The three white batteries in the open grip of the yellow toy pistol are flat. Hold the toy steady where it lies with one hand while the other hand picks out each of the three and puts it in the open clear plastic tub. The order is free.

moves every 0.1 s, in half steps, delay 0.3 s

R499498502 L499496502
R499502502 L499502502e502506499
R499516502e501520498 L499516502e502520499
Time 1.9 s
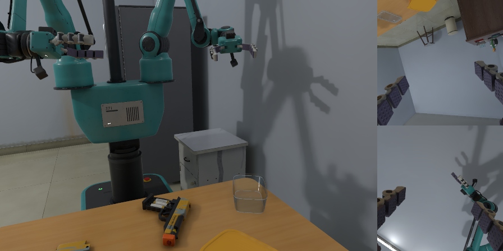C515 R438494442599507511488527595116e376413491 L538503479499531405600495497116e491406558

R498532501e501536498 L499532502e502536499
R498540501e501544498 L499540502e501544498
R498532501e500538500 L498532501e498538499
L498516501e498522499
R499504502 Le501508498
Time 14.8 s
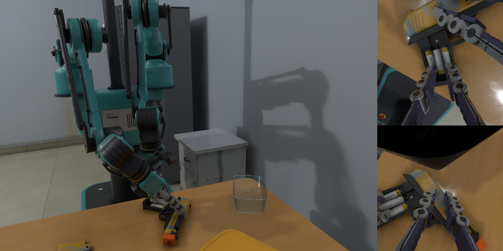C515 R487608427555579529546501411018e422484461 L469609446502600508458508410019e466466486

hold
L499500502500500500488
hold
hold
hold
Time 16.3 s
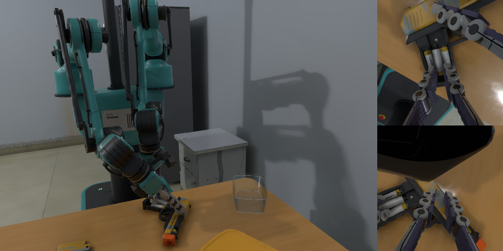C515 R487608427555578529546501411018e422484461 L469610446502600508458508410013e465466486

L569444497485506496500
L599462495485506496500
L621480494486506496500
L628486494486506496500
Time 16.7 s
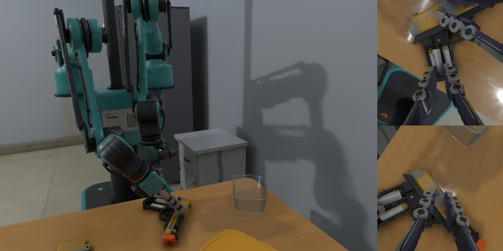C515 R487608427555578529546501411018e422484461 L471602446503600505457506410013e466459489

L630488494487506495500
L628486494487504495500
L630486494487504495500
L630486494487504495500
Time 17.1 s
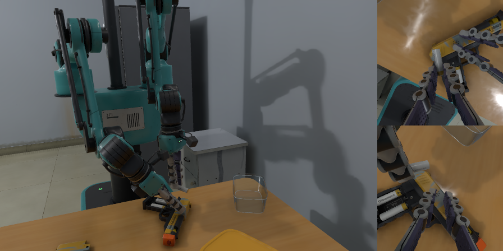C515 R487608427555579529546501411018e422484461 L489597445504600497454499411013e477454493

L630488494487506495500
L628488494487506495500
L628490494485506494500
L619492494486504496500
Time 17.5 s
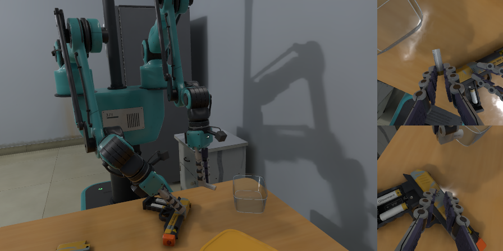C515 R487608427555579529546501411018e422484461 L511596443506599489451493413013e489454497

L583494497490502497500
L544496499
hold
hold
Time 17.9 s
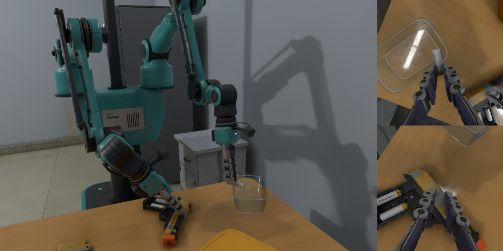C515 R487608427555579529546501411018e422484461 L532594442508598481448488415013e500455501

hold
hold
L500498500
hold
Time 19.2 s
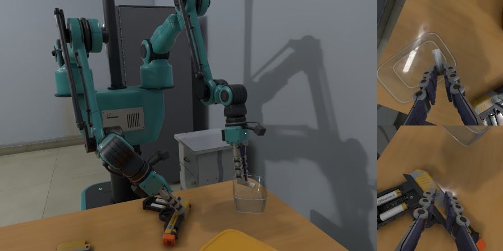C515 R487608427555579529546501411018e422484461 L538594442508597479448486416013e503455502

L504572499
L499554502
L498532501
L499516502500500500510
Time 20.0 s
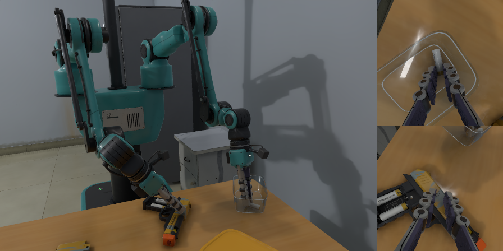C515 R487608427554579529546501411018e422484461 L542613441509596474446483418018e509473498

hold
hold
L498452499504512499500
R502510501 L492410500507526496516
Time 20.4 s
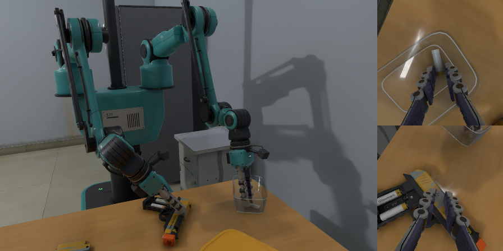C515 R487608427554579529546501411018e422484461 L542613441509596474446483418019e509473498

L467390502512542495500
L437404504516554494500
L404444504519562492500
L381480504519564492500
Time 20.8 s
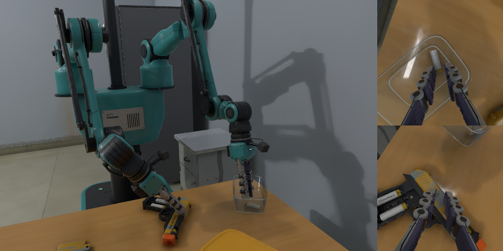C515 R487608427554579529546501411018e422484461 L541605441508597476439485422019e508468500

L368506505519564492500
R501510502 L365514504519564492500
L362518505519564492500
L363518503518564494500
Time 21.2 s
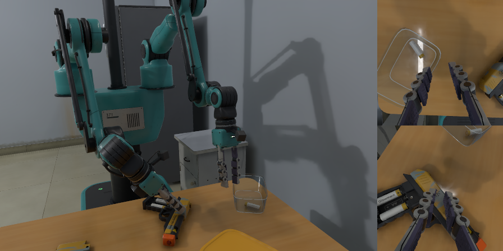C515 R487608427555578529546501411018e422484461 L526596442505598483415495447035e499456500

L364518506520562495500
L365518504520562495500
L364518506520562493500
L367520505519564492500
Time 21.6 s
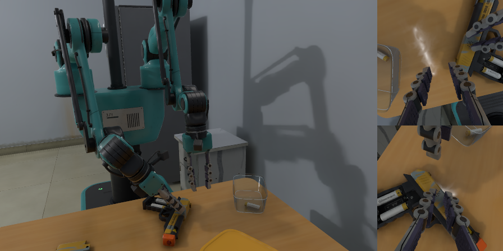C515 R487608428555578529546501411018e422484461 L502599443505600492402504482035e487456494

R504512501 L382528502520566495500
L405536500518564494500
L440530499513546497500
L471516499
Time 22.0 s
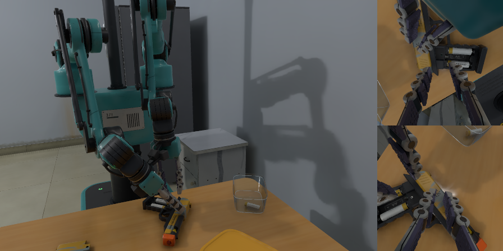C515 R487608428555578529546501411018e422484461 L480603444509600501402508519035e471459489

L492504500504508501500
hold
L500498500
hold
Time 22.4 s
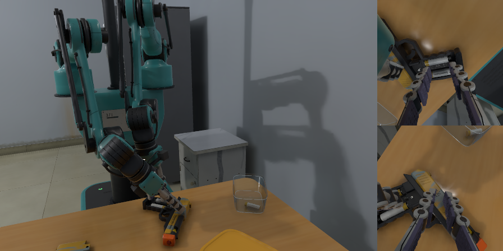C515 R487608428555578529546501411018e422484461 L470608444512599506410508543035e462465486

L500502500
L500508500
L500514500
L500516500
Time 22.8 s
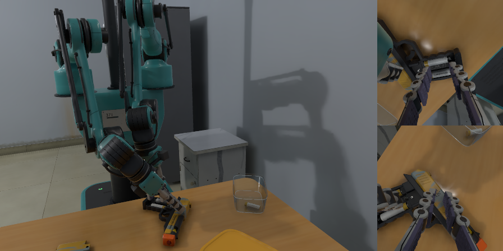C515 R487608428555578529546501411018e422484461 L470608444512599506410508544035e462465486

L499514502
L499512502
L502506501
L504504499
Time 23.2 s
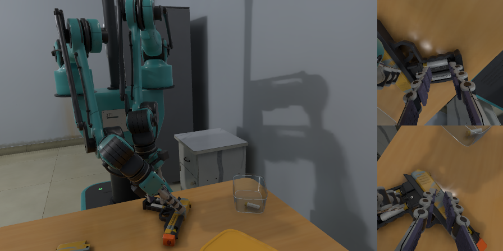C515 R487608428555578529546501411018e422484461 L470610444512599506410508544035e462467486

L507504498
L509502498
L507500498
L507494498499500498500
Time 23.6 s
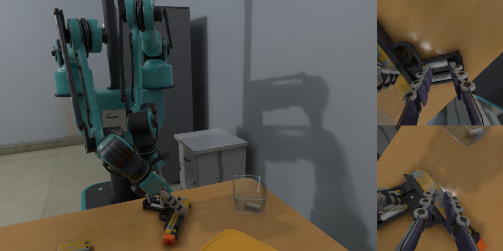C515 R487608428555578529546501411018e422484461 L470611444511599507410507544035e462468485

L507490498
L509486498
L509484498
L509484498
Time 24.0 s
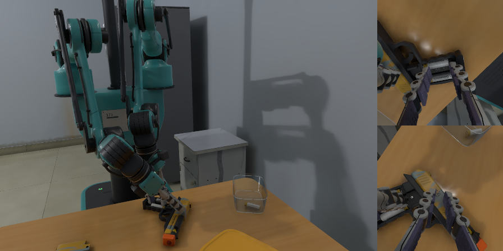C515 R487608428555578529546501411018e422484461 L470611443511599507411507544036e463468485

L504486499
L499490502
L495490503
L493488504
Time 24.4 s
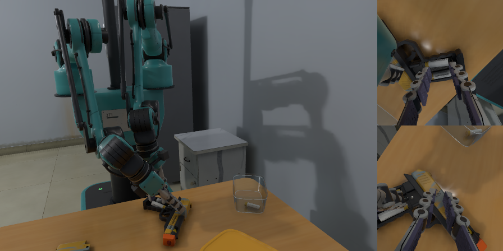C515 R487608428555578529546501411018e422484461 L471608443511599506411507544036e463466486

L497488512503498497500
L505492522510496494500
L512496534517494492500
L517500539521492491500
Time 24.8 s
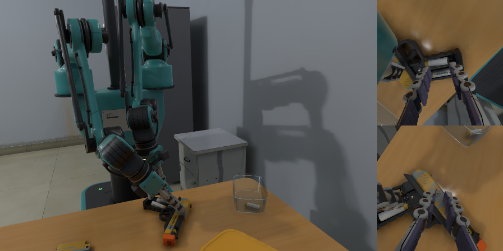C515 R487608428555578529546501411018e422484461 L470607444512599506410508544035e462465486

L516506535519494492500
L511514521
L504520509
L501520504
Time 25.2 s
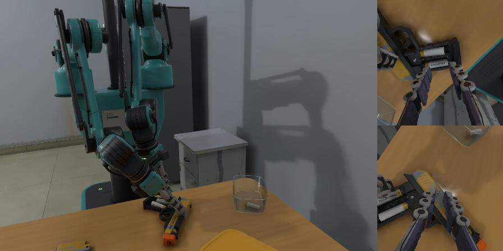C515 R487608428555578529546501411018e422484461 L472607448515598514410508542035e462465486

L499516502
L499510502
L502508501
L504506499
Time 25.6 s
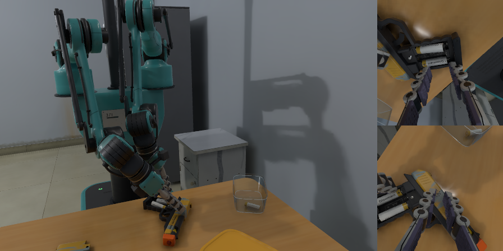C515 R487608428555578529546501411018e422484461 L473610451517597519409508541035e462468485

L507504498
L507502496
L507500496
L505494497
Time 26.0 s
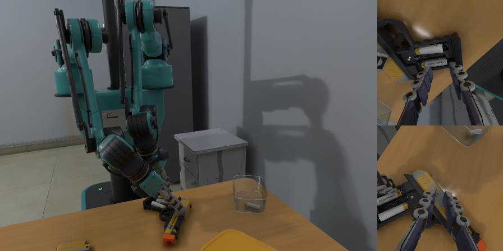C515 R487608428555578529546501411018e422484461 L473611451517597519409507541035e462470485

L507490498
L507486498
L507484498
L507484498
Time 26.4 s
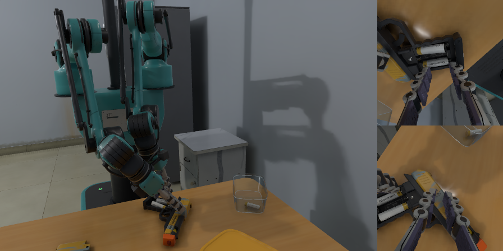C515 R487608428555578529546501411018e422484461 L473610451516597519409507541036e462470485

R499510502 L504486499
L498490501
L493490504
L492488506
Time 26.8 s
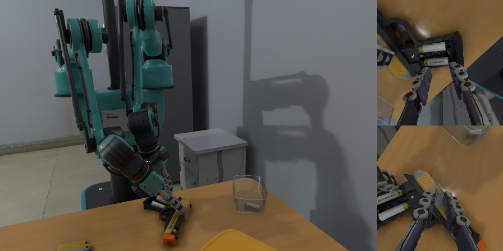C515 R487608428555578529546501411018e422484461 L474608450516597519409507541035e463468485

L495488505
hold
hold
hold
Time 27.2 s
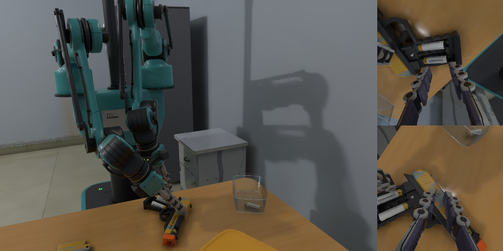C515 R487608428555578529546501411018e422484461 L473607451517597519409508541035e462466486

L499496498499476498484
L499494498495450497500
L499494496493432494500
L501494496491428494500
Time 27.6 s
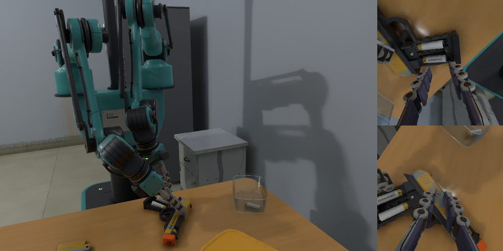C515 R487608428555578529546501411018e422484461 L473606451517597519409508541035e462465486

L501496496491426494500
L501496496491426494500
L500498494491426494500
L500498494491426494500
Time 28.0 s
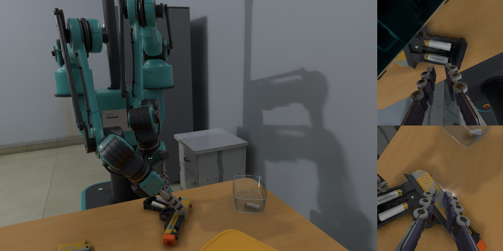C515 R487608428555578529546500411018e422484461 L473606450513597521401512504019e463465486

L500498494491426494500
L499500496491426494500
L499500496491426494500
L501502496491426494500
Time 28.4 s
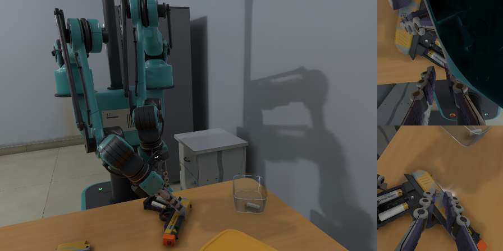C515 R487608428555578529546500411018e422484462 L473605449508598520409515461019e465465486

L501502496491426494500
L501502496491430494500
L501500496495452497500
L501498498496474499500
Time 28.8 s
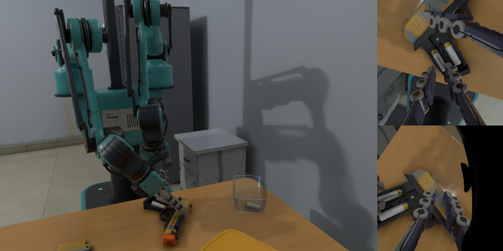C515 R487608428555578529546500411018e422484462 L473606448504598518431515430019e467465487

hold
hold
hold
L497508503
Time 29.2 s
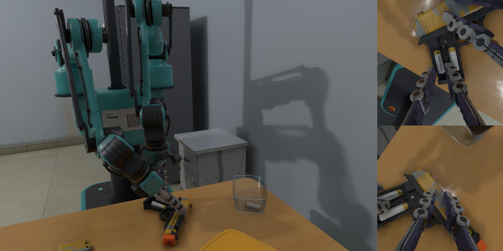C515 R487608428555578529546500411018e422484462 L473606448501599515457514411019e468464487

L497518505
L496524507
L497522505
L498520506
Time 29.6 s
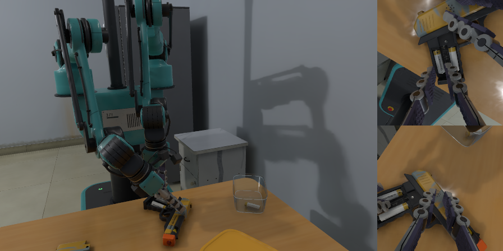C515 R487608428555578529546500411018e422484462 L473606448501599514458513410019e468464487

L499518504
hold
L499504502
hold
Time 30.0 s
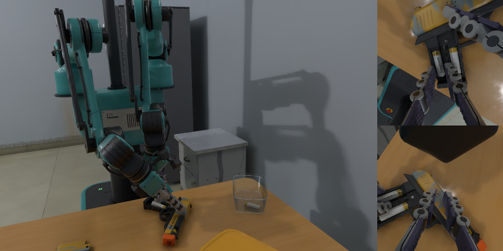C515 R487608428555578529546500411018e422484462 L472611449501599514457513410019e468468485

L499500502500500500488
hold
hold
hold
hold
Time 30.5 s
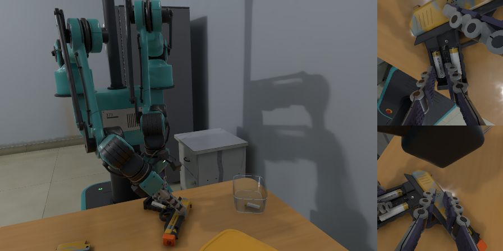C515 R487608428555578529546500411018e422484461 L472612449501599514457513411019e468469485

hold
hold
hold
L498490499
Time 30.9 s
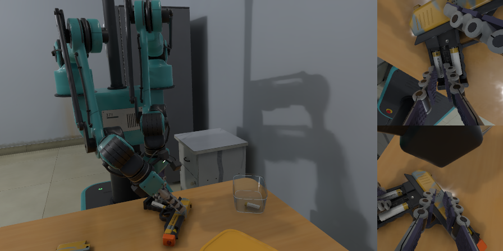C515 R487608428555578529546500411018e422484461 L472612449501599515457514410013e468469485

L498480499
L498470501
L501462502501502498500
L518448501499514498500
